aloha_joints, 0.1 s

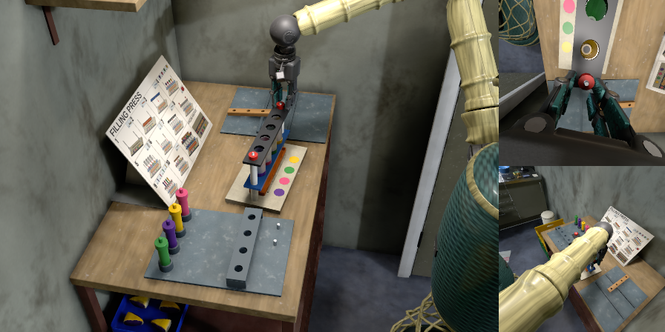R joints 160 40 21 105 -45 -73 -49, 675 -356 196, 1 0 -100, 97 -25 1, 30. Torso joints 476. Camera 405 997 1140, 21 -72 -66, -97 -25 -3
[2.795, 0.693, 0.372, 1.824, -0.792, -1.277, -0.849, 0.27, 0.476]

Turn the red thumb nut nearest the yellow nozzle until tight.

[2.786, 0.680, 0.376, 1.820, -0.787, -1.280, -0.846, 0.32, 0.476]
